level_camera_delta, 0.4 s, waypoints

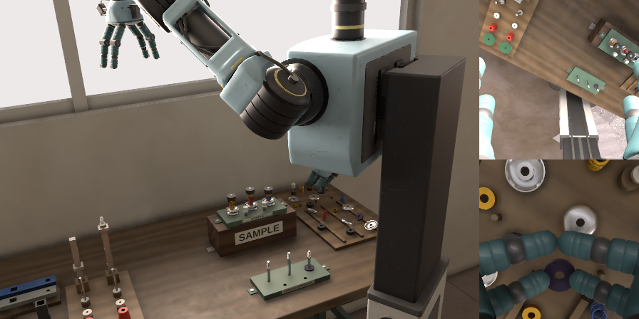R 232 719 1460, -27 94 20, 60 0 80, 0, tips 19 -9 106, 19 7 105, -19 16 109, -19 -15 109. L -273 171 1114, 0 100 0, 60 0 80, 112, tips 19 66 131, 19 -66 131, -19 -66 131, -19 66 131. Base. Camera 777, -2 37 93, 100 5 0

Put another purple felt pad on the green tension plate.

R496476476500497499500t500500500i500500500m500492496r500508496 L500500500500500500500 B500500500
